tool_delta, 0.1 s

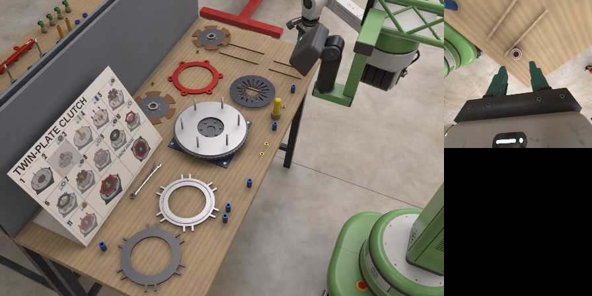R 349 1156 1447, -1 100 -1, -52 0 86, 46. Base. Camera 1250, 0 79 62, 100 0 0

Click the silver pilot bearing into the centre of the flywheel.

R501500537499500501500 B500500500
